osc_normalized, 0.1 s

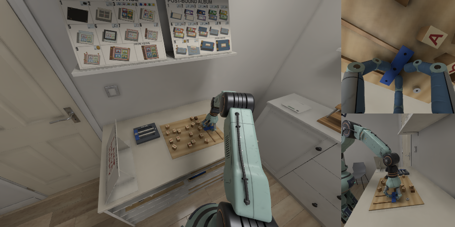R 513 -364 15, 1 1 -100, 100 -6 1, 29, tips 0 -26 133, 18 12 132, -17 11 132. Base. Camera 47 177 722, 70 -29 -65, -39 -92 0

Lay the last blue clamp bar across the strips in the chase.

[0.005, 0.011, 0.044, 0.000, 0.002, 0.027, 0.81, 0.000, 0.000, 0.000, 0.000, 0.000, 0.000, 0.000, 0.000, 0.000, 0.000, 0.000, 0.000]
